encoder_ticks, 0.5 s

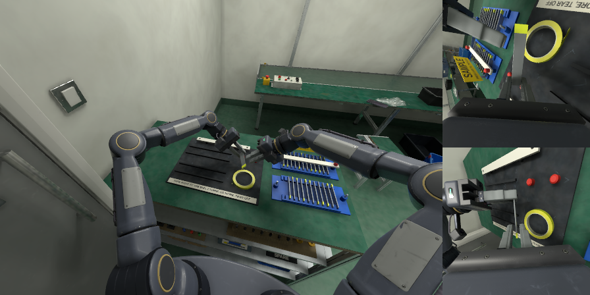R joints 14 45 39 85 -3 50 16, 526 9 123, 0 70 -71, 1 -71 -70, 15. L joints 25 59 53 70 -21 62 -144, 589 57 82, 0 -71 -71, -33 67 -67, 19. Torso joints 498. Base. Camera 54 20 635, 69 17 -70, 24 -97 0
2205,2557,2493,3018,2011,2619,2232,15,2333,2725,2650,2848,1805,2751,412,19,498,0,0,2048

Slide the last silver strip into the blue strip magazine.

2185,2589,2485,3022,2004,2582,2229,0,2332,2724,2650,2848,1806,2752,413,0,498,0,0,2048
